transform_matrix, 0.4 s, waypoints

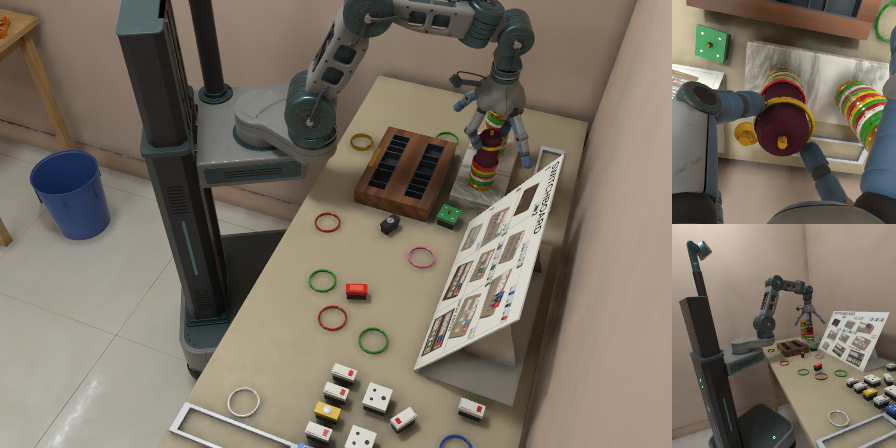R 561 -193 177, 0 0 -100, 90 43 0, 55, tips 0 -37 157, 114 0 146, 0 37 157, -114 0 147. Base. Camera 82 -1279 1134, 8 67 -74, 99 -12 0
matrix: -0.434 0.901 -0.003 0.561 0.901 0.434 0.001 -0.193 0.002 -0.002 -1.000 0.177; gripper: 0.055; thumb: 0.000 -0.037 0.157; index: 0.114 0.000 0.146; middle: 0.000 0.037 0.157; ring: -0.114 0.000 0.147
base: 0.000 0.000 0.000

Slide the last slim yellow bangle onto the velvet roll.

matrix: -0.434 0.901 -0.001 0.562 0.901 0.434 0.001 -0.194 0.002 0.000 -1.000 0.128; gripper: 0.040; thumb: 0.000 -0.035 0.157; middle: 0.000 0.035 0.157; ring: -0.114 0.000 0.146
